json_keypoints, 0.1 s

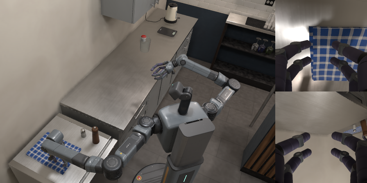R 622 -58 1154, 21 79 -57, -97 26 0, 49, tips 22 -34 176, 22 34 176, -22 34 176, -22 -34 176. L 167 786 924, -1 0 -100, 71 71 -1, 48, tips 22 33 176, 22 -33 176, -22 -34 176, -22 33 176. Camera -801 677 2449, 67 -28 -69, -33 -94 7
{"right": {"points": [596.6, -152.9, 1222.4, 655.4, -67.0, 1153.5, 588.9, -49.0, 1153.7], "thumb": [22.1, -34.1, 175.6], "index": [22.1, 33.9, 175.8], "middle": [-22.1, 34.0, 175.8], "ring": [-22.1, -34.4, 175.8]}, "left": {"points": [167.8, 785.8, 1044.4, 190.8, 809.6, 924.2, 143.0, 761.8, 924.6], "thumb": [22.4, 33.5, 176.3], "index": [22.1, -33.3, 176.1], "middle": [-22.1, -33.6, 175.7], "ring": [-22.1, 33.1, 176.2]}}

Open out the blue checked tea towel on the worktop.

{"right": {"points": [596.6, -152.3, 1222.6, 655.5, -66.4, 1153.7, 588.8, -48.4, 1153.9], "thumb": [22.1, -34.3, 175.6], "index": [22.1, 34.3, 175.9], "middle": [-22.1, 34.3, 175.9], "ring": [-22.1, -34.2, 175.9]}, "left": {"points": [162.1, 790.2, 1004.2, 185.6, 814.3, 884.1, 137.5, 766.1, 884.3], "thumb": [22.4, 33.7, 176.3], "index": [22.1, -33.7, 176.2], "middle": [-22.1, -34.1, 176.2], "ring": [-22.1, 33.5, 176.3]}}
